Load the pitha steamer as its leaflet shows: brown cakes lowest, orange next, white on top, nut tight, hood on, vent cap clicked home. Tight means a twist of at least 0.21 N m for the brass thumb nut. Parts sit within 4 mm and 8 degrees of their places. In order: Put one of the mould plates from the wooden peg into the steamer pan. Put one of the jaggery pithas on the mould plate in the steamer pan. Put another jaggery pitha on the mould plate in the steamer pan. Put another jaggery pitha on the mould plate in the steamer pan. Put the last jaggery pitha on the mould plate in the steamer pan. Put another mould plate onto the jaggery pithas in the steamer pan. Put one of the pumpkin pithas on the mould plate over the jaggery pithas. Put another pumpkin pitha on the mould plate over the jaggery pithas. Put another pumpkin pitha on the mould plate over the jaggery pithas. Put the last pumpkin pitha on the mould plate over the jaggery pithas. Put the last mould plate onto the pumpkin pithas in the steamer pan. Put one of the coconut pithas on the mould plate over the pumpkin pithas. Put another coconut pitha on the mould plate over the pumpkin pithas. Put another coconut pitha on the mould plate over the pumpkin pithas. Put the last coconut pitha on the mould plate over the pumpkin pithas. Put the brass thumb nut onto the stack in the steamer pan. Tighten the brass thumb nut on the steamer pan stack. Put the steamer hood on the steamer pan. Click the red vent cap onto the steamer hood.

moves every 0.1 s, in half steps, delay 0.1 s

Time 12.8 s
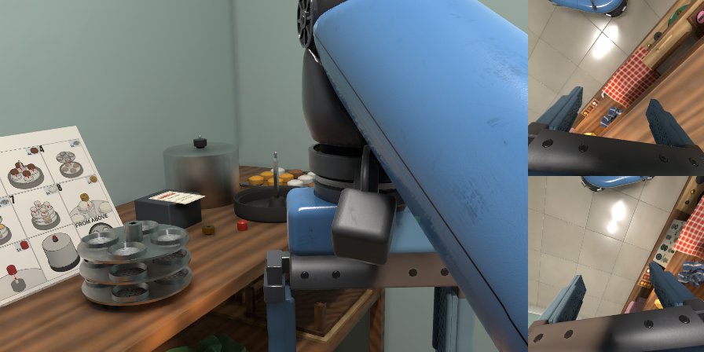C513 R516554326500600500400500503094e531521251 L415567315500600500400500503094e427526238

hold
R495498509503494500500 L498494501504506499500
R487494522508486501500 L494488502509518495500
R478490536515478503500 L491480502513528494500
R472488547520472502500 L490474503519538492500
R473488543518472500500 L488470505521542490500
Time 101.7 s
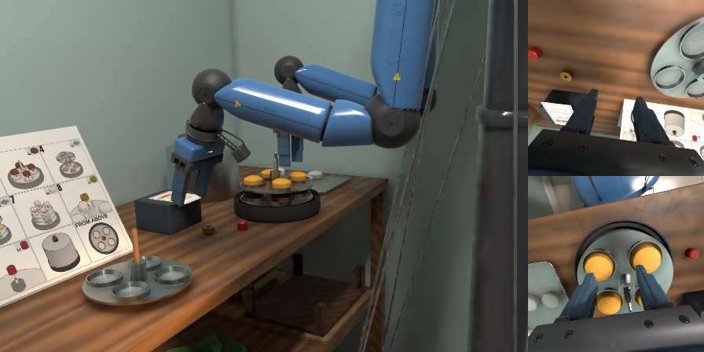C513 R519568587499600499448499415057e596528577 L460568504472593523444503417052e554528475

R540512589 L450500403495440494500
R539514590 L453506404495440494500
R539516590 L456514407495442494500
R537516591 L461524416495448494500
R536514590 L475534448496466495500
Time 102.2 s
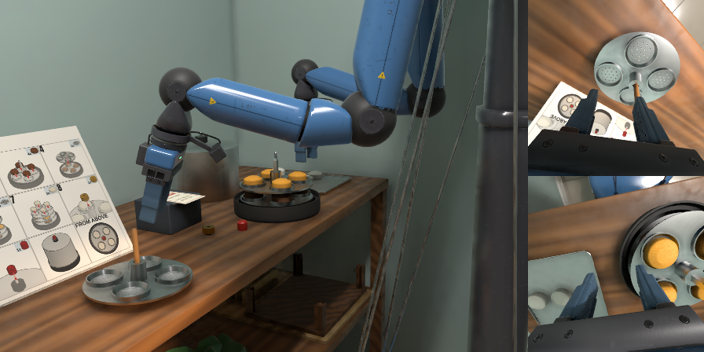C513 R531571611499600499448498415057e599528573 L447569478470596503497502400052e544527474

R535514585 L489538478497486500500
R528512568 L498524494498496501500
R520508549
R511504525
L500500500
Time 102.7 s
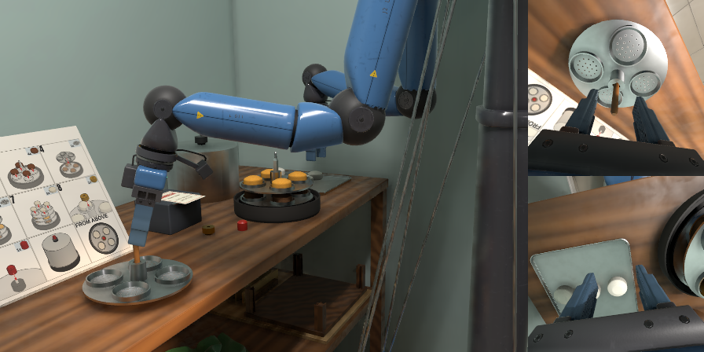C513 R539574631499600499448499415057e594528574 L444576471472596496513500401052e540526474

hold
hold
L496524501
R501500502 L490548501
L492552499
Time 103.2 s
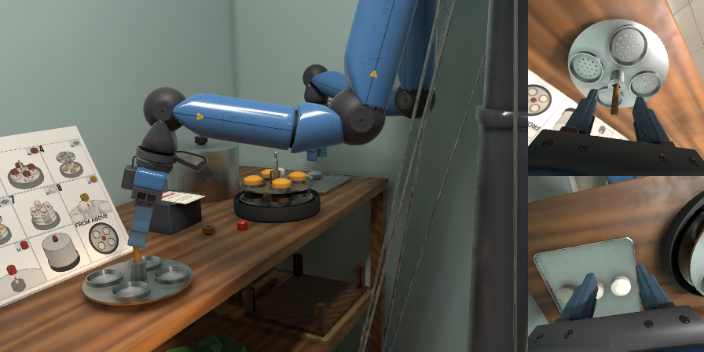C513 R539575632500600500448500415057e594528575 L444578471472596496513500401052e540526474

L494544499
L497536500500500500500
L497530500
L497518500
L500506500
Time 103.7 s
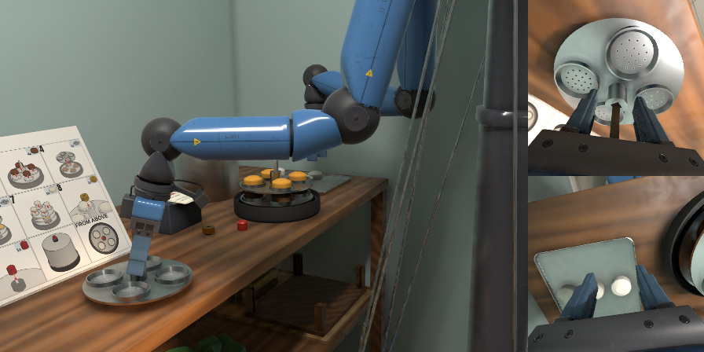C513 R539575632500600500448500415057e594528575 L442590471472596496513500401052e538526474

hold
L500498500500500500460
L500498500500500500460
L500500500500500500460
hold
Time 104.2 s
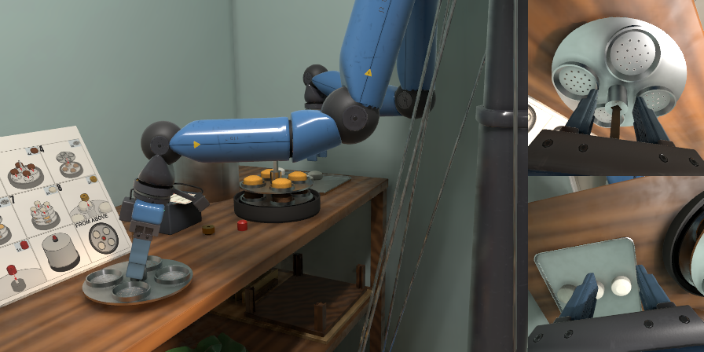C513 R539575632500600500448500415057e594528575 L442591471472596496513500401052e537526474

hold
L500498500500500500463
hold
hold
L500494500
L500472500
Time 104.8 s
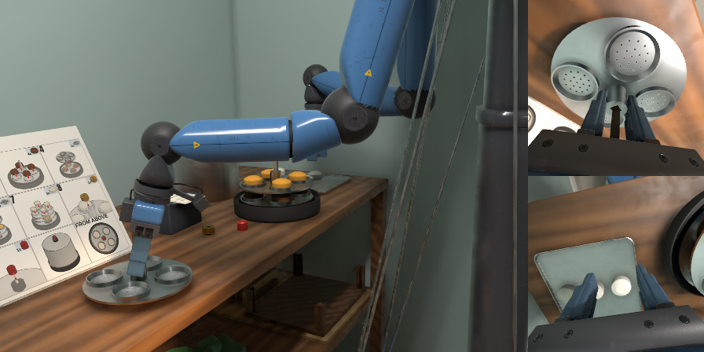C513 R539575632500600500448500415057e594528575 L442591471473596496513500401029e537526474

L502446499
L503430500
L501424502
L498422501
L500422503
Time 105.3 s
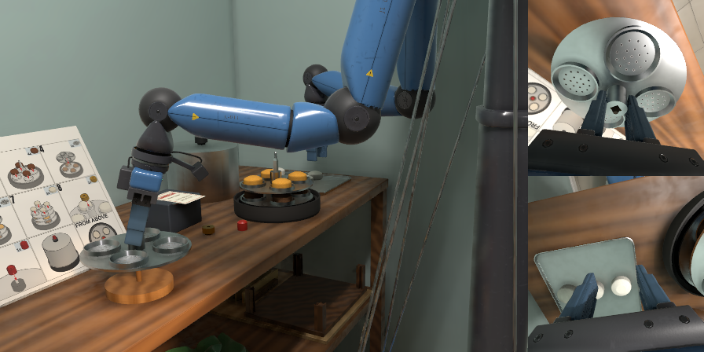C513 R539575632500600500448500415057e594528575 L442573471472596496513500401029e538526474

L507422515500504500500
L517426533500512500500
L534450563500522500500
L548476588500528500500
L554488599500532500500
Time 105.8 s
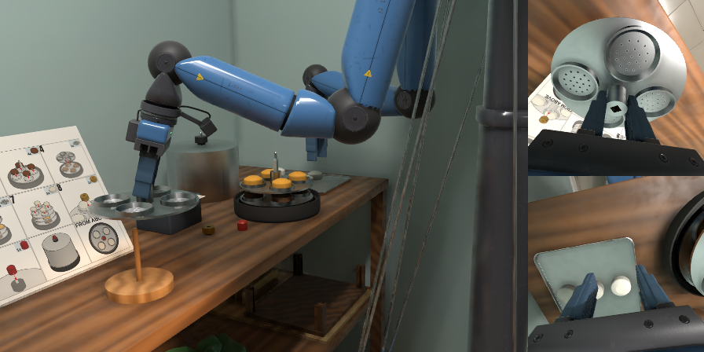C513 R539575632500600500448500415057e594528575 L447558481472596499502500400029e539526475

L555490600500534500500
L553492601502534499500
L552492600502534499500
L554492599500534500500
L555492600500532500500
